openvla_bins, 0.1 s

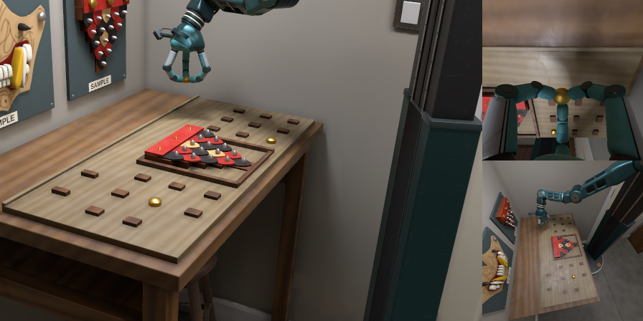R -152 -218 1698, -7 92 39, 79 -19 58, 21, tips 0 -20 136, 16 9 137, -15 9 136. Base. Camera 601, 7 -92 -39

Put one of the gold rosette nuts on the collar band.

130 132 119 129 119 124 11 128 128 128 128 128 128 128 128 128 128 128 128
